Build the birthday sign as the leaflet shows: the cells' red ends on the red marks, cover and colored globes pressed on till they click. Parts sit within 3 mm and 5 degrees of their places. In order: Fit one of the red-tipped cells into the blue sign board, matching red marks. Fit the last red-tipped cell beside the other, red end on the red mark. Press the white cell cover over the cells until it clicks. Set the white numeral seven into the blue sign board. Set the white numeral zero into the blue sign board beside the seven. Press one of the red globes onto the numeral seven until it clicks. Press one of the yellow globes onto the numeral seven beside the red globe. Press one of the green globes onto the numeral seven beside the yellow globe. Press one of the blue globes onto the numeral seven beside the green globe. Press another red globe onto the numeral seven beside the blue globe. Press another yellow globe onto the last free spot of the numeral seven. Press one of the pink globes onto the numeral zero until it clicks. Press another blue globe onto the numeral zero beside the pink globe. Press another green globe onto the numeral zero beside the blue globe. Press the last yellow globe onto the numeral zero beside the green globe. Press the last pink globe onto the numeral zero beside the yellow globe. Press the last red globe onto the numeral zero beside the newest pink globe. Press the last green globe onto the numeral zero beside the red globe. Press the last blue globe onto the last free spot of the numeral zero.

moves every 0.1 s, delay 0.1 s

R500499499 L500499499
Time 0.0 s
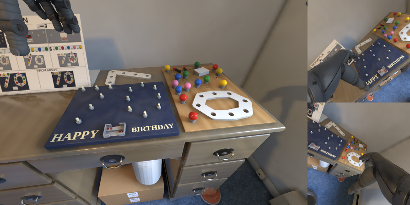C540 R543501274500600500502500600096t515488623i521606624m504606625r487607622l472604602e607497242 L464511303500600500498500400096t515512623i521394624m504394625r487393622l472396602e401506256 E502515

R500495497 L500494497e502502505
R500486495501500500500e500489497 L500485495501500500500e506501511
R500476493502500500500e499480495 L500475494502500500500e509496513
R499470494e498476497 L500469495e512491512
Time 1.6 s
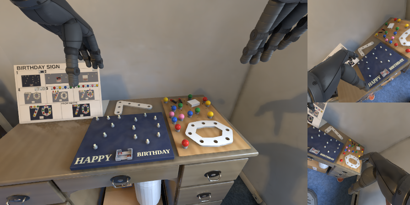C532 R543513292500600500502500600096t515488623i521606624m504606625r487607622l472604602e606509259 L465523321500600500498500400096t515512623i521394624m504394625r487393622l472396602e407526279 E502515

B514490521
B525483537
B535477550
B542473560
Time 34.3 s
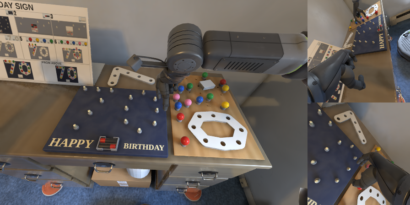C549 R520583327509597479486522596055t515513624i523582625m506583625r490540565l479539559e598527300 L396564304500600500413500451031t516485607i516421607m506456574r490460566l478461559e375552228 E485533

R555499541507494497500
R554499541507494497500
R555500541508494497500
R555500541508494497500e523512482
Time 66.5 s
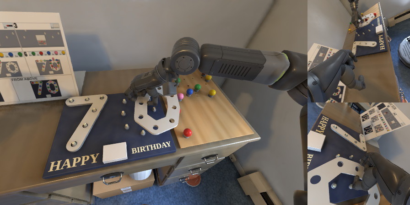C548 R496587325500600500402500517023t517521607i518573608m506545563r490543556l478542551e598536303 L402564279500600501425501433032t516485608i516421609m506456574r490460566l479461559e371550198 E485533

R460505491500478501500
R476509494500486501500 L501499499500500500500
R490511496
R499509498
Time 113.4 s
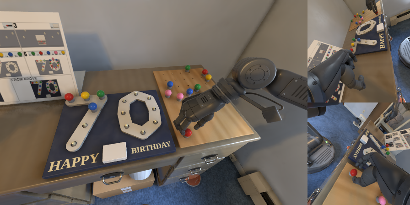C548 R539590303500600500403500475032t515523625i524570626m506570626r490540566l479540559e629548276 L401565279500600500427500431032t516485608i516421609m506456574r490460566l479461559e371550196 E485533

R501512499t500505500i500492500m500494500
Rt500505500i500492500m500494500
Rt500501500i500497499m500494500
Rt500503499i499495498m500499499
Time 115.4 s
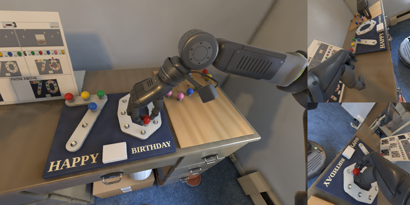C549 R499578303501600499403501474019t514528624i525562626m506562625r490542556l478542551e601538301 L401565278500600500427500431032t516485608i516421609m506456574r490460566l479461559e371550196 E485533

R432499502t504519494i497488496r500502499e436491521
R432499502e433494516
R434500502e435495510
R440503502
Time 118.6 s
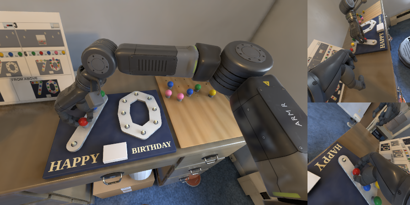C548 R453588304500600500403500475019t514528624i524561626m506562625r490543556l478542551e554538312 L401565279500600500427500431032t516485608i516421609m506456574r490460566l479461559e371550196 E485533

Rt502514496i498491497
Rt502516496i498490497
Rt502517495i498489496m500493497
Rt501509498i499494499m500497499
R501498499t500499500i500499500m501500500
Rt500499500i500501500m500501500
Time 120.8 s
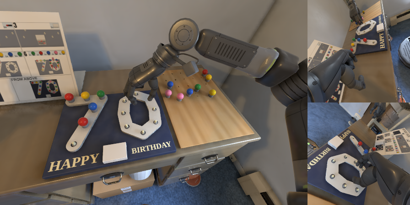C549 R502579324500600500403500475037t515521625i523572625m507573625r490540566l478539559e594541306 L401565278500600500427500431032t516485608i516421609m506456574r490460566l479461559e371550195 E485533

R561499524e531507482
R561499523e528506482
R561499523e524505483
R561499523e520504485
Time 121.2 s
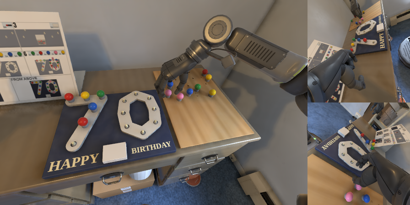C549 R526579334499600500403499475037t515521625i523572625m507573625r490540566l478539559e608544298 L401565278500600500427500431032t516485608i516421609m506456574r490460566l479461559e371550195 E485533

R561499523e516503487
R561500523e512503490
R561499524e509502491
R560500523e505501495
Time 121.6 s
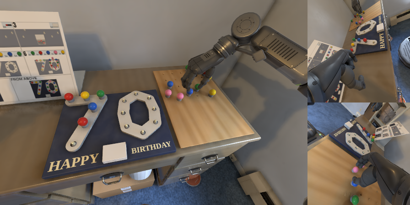C549 R550579344499600500403499475037t515521625i523572625m507573625r490540566l478539559e615545292 L401565278500600500427500431032t516485608i516421609m506456574r490460566l479461559e371550195 E485533

R558501522e501500499
R551506519e498501503
R538513515
R524518509
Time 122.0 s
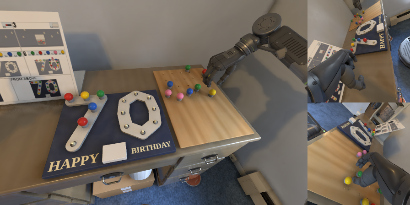C549 R572581353499600500403499475037t515521625i523572625m507573625r490540566l478539559e617546291 L401565278500600500427500431032t516485608i516421609m506456574r490460566l479461559e371550195 E485533

R510517503
R502512500
R500506499
hold
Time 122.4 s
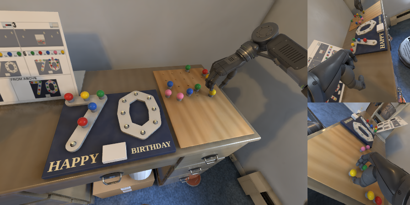C549 R576587355500600500403500475037t515521625i523572625m507573625r490540566l478539559e616548291 L401565278500600500427500431032t516485608i516421609m506456574r490460566l479461559e371550195 E485533

R500500499
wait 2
R499506499t500506500i500495500m500495500
R499513499
R500515499t500506500i500495500m500495500
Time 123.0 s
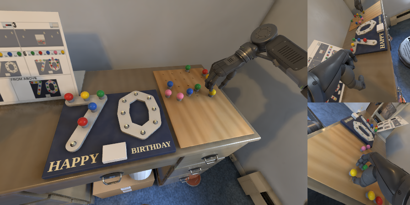C549 R576589355500600500403500475034t515522625i523571625m507571625r490540566l478539559e617549291 L401565278500600500427500431032t516485608i516421609m506456574r490460566l479461559e371550195 E485533

R500511499t500505500i500495500m500495500
R500506499t500505500i500495500m500495500
Rt500500499i501500500m500498500
Rt500507498i500498499m500498499
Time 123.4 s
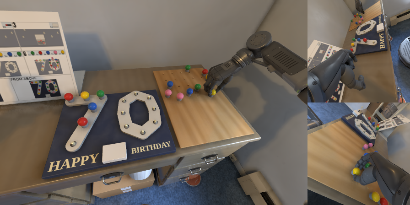C549 R576593355500600500403500475022t515528625i523565626m507565625r490540566l478539559e617550291 L401565278500600500427500431032t516485608i516421609m506456574r490460566l479461559e371550195 E485533

Rt501513496i499495498m499496498r500500497l501500498
Rt502518495i499492498m499493497
Rr500500497l501500497
Rt501516495r500500497
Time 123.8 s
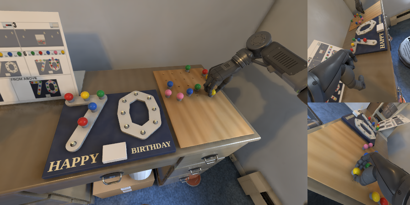C549 R576594355500600500403500475020t515529624i524565625m506565625r490540563l479539558e617551291 L401565278500600500427500431032t516485608i516421609m506456574r490460566l479461559e371550196 E485533

R500499499l500500498
R500491499r500500497l500500498
R499480498
R491466495r500501497l500501498
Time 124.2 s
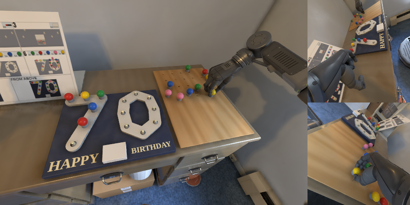C549 R576593355500600500403500475020t515530624i524565625m506565625r490540560l479540555e617550291 L401565278500600500427500431032t516485608i516421609m506456574r490460566l479461559e371550195 E485533

R479460489e500485498
R462468480t501515496r500501498l500501498e502488496
R448482472e503494496
R440493468e500499500
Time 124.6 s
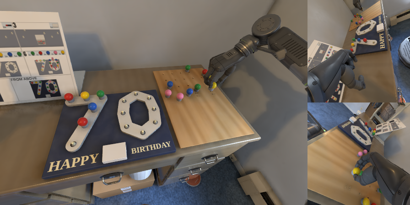C548 R568580351500600500403500475020t515530624i524565625m506565625r490541558l478541553e617546290 L401565278500600500427500431032t516485608i516421609m506456574r490460566l479461559e371550195 E485533

R439498468r499501499l500501499e496499504
R438499468e492499508
R438499468e488498511
R438499467i498492497r500502499e484497514
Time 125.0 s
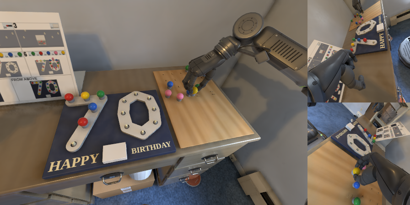C549 R544578338501600500403501475020t515530624i524565625m506565625r490542556l478542551e616545291 L401565278500600500427500431032t516485608i516421609m506456574r490460566l479461559e371550196 E485533

R438498468e479494517
R439500468e475494519
R438500468e470493521
R439499468e466492521
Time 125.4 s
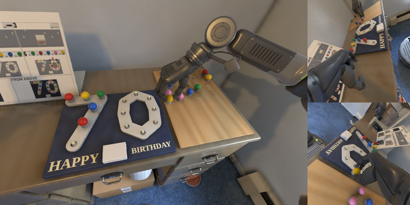C549 R519578325501600500403501475020t515530624i523565625m506565625r490543556l478542551e608543298 L401565278500600500427500431032t516485608i516421609m506456574r490460566l479461559e371550196 E485533

R439499468e461490521
R439498468e456489520
R439499467e451489519
R439499467e447488516
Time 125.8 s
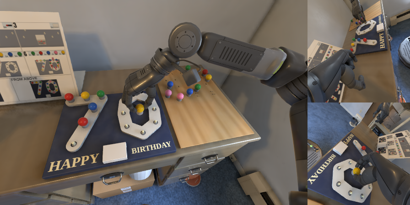C548 R495578312501600500403501475020t515530624i523565625m506565625r490543556l478542551e592539306 L401565278500600500427500431032t516485608i516421609m506456574r490460566l479461559e371550196 E485533

R439500468e443489513
R439499468e440489509
R441499469e440489504
R447501472e445491500
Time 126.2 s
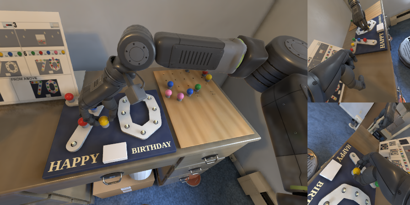C549 R470578299501600500403501475020t515530624i523565625m506565625r490543556l478542551e570533311 L401565278500600500427500431032t516485608i516421609m506456574r490460566l479461559e371550196 E485533

R455505476e453496498
R472510485e470503499
R488511494e486505500
R498508499
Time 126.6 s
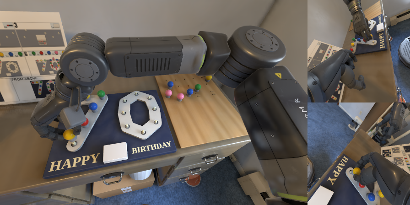C548 R452581289501600500403501475020t515530624i523565625m506565625r490543556l478542551e552531311 L401565278500600500427500431032t516485608i516421609m506456574r490460566l479461559e372550196 E485533

R500504499
hold
hold
hold
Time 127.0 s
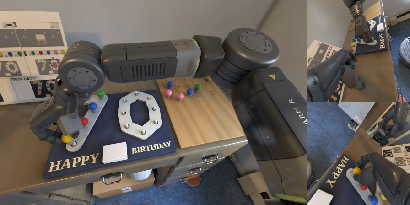C549 R451583289500600500403500475020t515530624i523565625m506565625r490543556l478542551e550532311 L401565278500600500427500431032t516485608i516421609m506456574r490460566l479461559e371550196 E485533

hold
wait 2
R502500499
R503502499
R503504499
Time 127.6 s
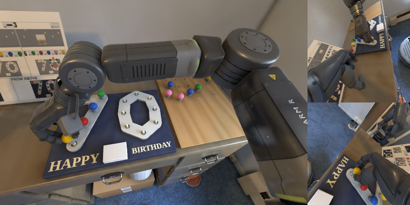C549 R451584289500600500403500475020t515530624i523565625m506565625r490543556l478542551e551532311 L401565278500600500427500431032t516485608i516421609m506456574r490460566l479461559e372550196 E485533

R502505499
R501506499
R501507499
R501510499
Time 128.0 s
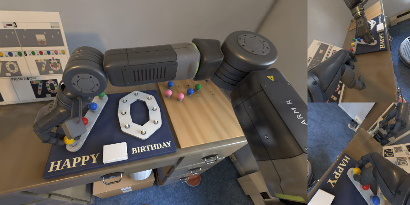C549 R451586288500600500403500475020t515530624i523565625m506565625r490543556l478542551e551533311 L401565278500600500427500431032t516485608i516421609m506456574r490460566l479461559e372550196 E485533

R501511499
R501510500
R501511500
R501506500
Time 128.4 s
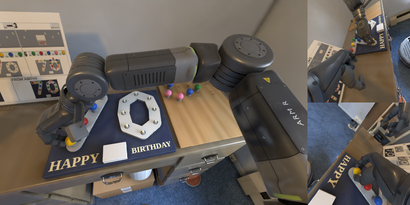C548 R451589289499600500403499475020t515529624i523564624m506564624r490543556l478542551e550535312 L401565279500600500427500431032t516485608i516421609m506456574r490460566l479461559e371550196 E485533

R501501500
R501498500
R501495500
hold
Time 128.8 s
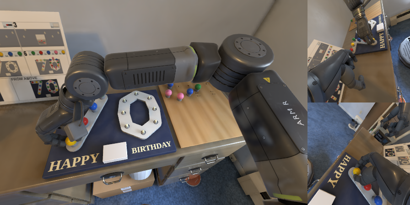C549 R451588288500600500403500475020t515529624i523564624m506564624r490543556l478542551e551535311 L401565279500600500427500431032t516485608i516421609m506456574r490460566l479461559e371550196 E485533

hold
R501496499
Rt501517495m500492497
hold
Rt501508498i500496500m500496499
R501498499t500499500i500501500m500501500
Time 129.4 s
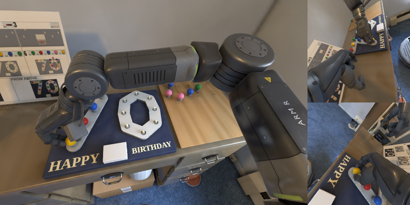C549 R451588288500600500403500475019t515530624i523564624m506564625r490543556l478542551e551535311 L401565278500600500427500431032t516485608i516421609m506456574r490460566l479461559e372550196 E485533

Rt500499500e499497499
R501498500t500498500i500502500m500502500
R502494501t500498500i500503500m500503500
R504487502t500497500i500503500m500503500
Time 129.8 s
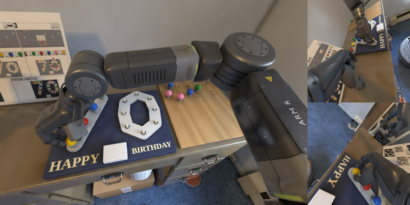C548 R451587289500600500403500475022t515528624i523565625m506565625r490543556l478542551e551534311 L401565278500600500427500431032t516485608i516421609m506456574r490460566l479461559e372550196 E485533

R512482508t500493500i500506500m500506500r500499502l500500502
R525481518r500498506l501498505
R538485528t500496500r500498504l500499503e537503502
R547492536r500497504l501498505e545507501
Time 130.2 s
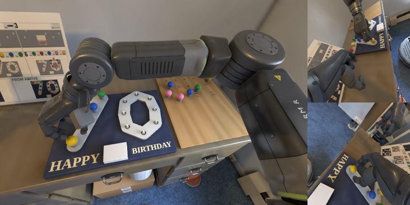C548 R456582292500600500403500475034t515522624i523571625m506571625r490542558l478541553e556533311 L401565279500600500427500431032t516485608i516421609m506456574r490460566l479461559e372550196 E485533

R551497539r500498504e546512499
R552499541e546513496
R552499541i500501501l500500502e544511493
R553499541r500501502
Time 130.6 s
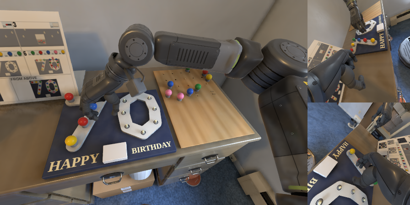C549 R475579308500600500403500475037t515521624i523572625m506572625r490539564l479539558e575536311 L401565278500600500427500431032t516485608i516421609m506456574r490460566l479461559e371550195 E485533

R552499540
R552500541
R552499540e527508490
R552499540e522505491
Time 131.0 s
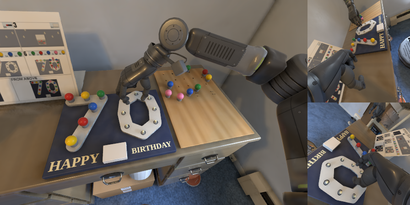C549 R495579325500600500403499475037t515521624i523573626m506572625r490540566l478539559e590542307 L401565278500600500427500431032t516485608i516421609m506456574r490460566l479461559e371550195 E485533

R552499540e518504492
R551501539e513505494
R545505535e508506496
R535513527e504508498
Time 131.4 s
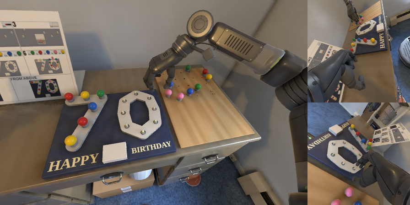C549 R516579341500600500403500475037t515521624i523573626m506572625r490540566l478539559e598543304 L401565278500600500427500431032t516485608i516421609m506456574r490460566l479461559e371550195 E485533

R522518517e502508499
R510518507
R503512501501499500500
R501506499
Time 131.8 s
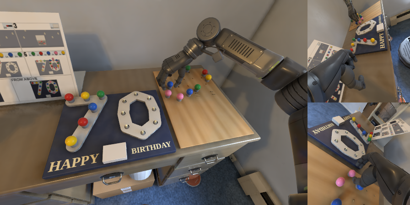C548 R525586350500600499403500475037t515521624i523573626m506572625r490540566l478539559e600547303 L401565278500600500427500431032t516485608i516421609m506456574r490460566l479461559e371550195 E485533

hold
R500499499
hold
hold
R500506499t500505500i500494500m500496501
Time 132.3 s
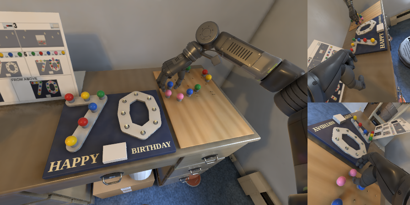C548 R525588350500600500403500474037t515521624i523573626m506572625r490540566l478539559e600548303 L401565278500600500427500431032t516485608i516421609m506456574r490460566l479461559e371550195 E485533

R500513499500501500500
R500515499t500505500i500493500m500495500
R501512499t500504500i500493500m500494500
R501506499t500504500i500493500m500494500
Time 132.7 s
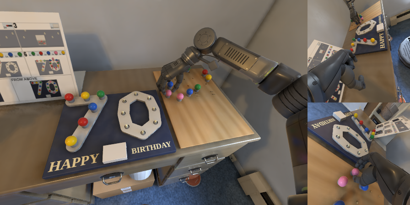C548 R525593350500600500403500475026t515526624i524566626m506567626r490540566l478539559e600550303 L401565278500600500427500431032t516485608i516421609m506456574r490460566l479461559e371550195 E485533

Rt500504500m500494500
R501501499t500499500i500499499m500494499
Rt500504499i500495499m500498499
Rt501512497i499493498m500496498r500500499l501500499
Rt502519495i499490497m500494497r500500497l501500497
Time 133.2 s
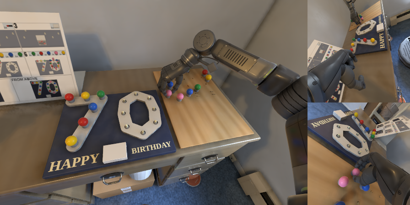C548 R525594350500600500403500475021t515526625i524562626m506562626r490540566l478539559e600551303 L401565278500600500427500431032t516485608i516421609m506456574r490460566l479461559e371550196 E485533

Rt502520495i498490497m500493497
R501499499i498490497r500500497l501500497
R501493499m500493497r500500497
R500484499l500500498
